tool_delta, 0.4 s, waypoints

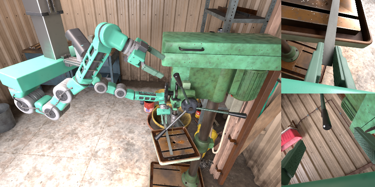R 85 274 637, 85 53 6, 14 -33 94, 104. L 202 971 1009, 3 58 -81, -100 0 -4, 19. Base. Camera 986, 0 55 84, 100 0 0

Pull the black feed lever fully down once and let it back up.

R500500500500500500500 L502500498500502500481 B500500500
